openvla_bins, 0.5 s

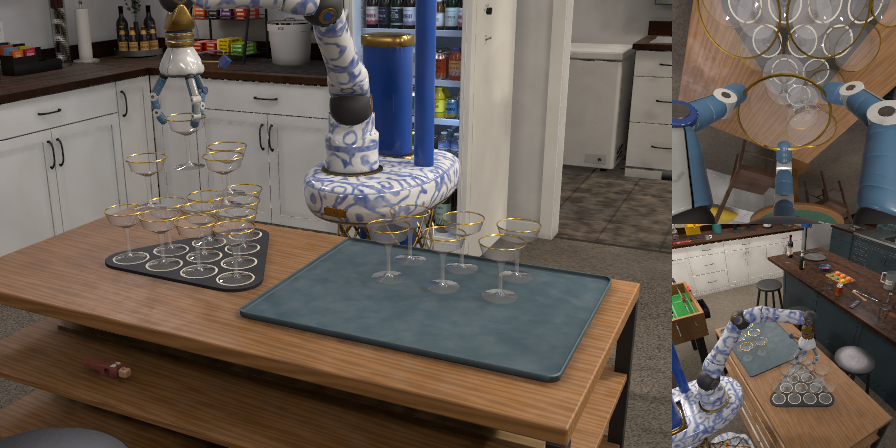R -321 -227 1772, 1 95 32, -47 29 -83, 77, tips 0 -46 146, 41 23 146, -40 23 146. Base. Camera 633, -2 -95 -31

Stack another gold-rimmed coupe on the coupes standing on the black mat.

128 165 140 128 130 128 111 128 128 128 128 128 128 128 127 128 128 128 128
